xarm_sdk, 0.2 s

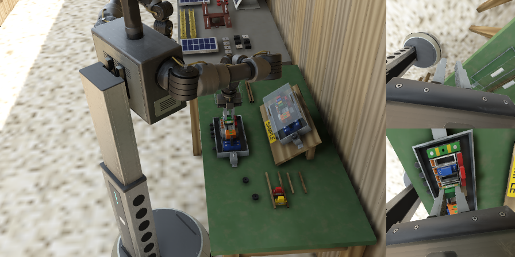R 432 -85 113, 0 0 -100, 81 -58 0, 21. L 395 350 228, 0 0 -100, 99 -13 0, 20. Base. Camera -591 -1209 1329, 45 62 -65, 78 -62 -5
right.set_servo_cartesian([432.2, -85.1, 112.8, 179.8, -0.2, 54.3])
right.set_gripper_position(160)
left.set_servo_cartesian([395.1, 349.9, 228.5, 180.0, 0.1, 82.8])
left.set_gripper_position(152)
base.move(0.0, 0.0, 0.0)

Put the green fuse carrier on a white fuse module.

right.set_servo_cartesian([433.3, -86.0, 106.7, 180.1, 0.3, 54.6])
right.set_gripper_position(0)
left.set_servo_cartesian([395.0, 349.1, 228.8, 180.0, 0.0, 82.8])
